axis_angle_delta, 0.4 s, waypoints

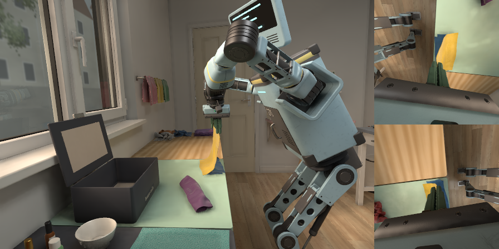R 407 -134 198, 1 -17 -98, -100 -9 0, 2. L 380 99 208, -4 -24 -97, 99 -14 -1, 2. Base. Camera 396 1146 389, 12 -98 -14, -99 -12 -5

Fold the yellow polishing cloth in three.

right position: -1.0 -0.1 -0.9; rotation: -0.38 0.42 -0.82 0.1; gripper: 0.0
left position: -1.1 -0.1 -1.0; rotation: 0.08 -0.39 -0.92 0.7; gripper: 0.2
base: 0.0 0.0 0.0
